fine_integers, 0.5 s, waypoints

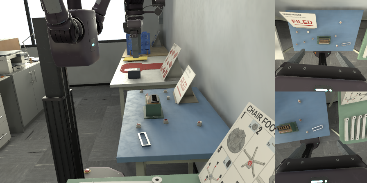R 392 -329 1181, 0 0 -100, 0 -100 0, 110. L 485 75 1280, 0 0 -100, 0 -100 0, 110. Base. Camera 488 -1245 1313, -11 95 -30, 99 9 -6
39196,-32920,118118,-31407,5,36,11000,48521,7525,127954,-31400,3,39,11000,0,0,0

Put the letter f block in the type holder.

39250,-33083,118073,-31400,7,42,11000,48582,7351,127970,-31400,0,19,11000,5232,-11877,-346
